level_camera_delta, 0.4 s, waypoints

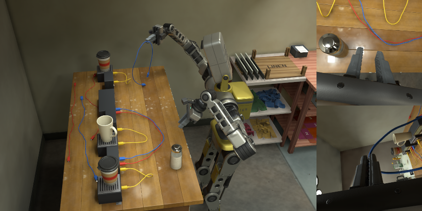R -59 937 1824, -60 0 -80, 0 100 0, 3. L 115 1110 1279, -57 82 2, 3 0 100, 24. Base. Camera 2411, 0 61 79, 100 0 0

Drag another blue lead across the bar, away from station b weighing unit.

R487614388501500499503 L500500500
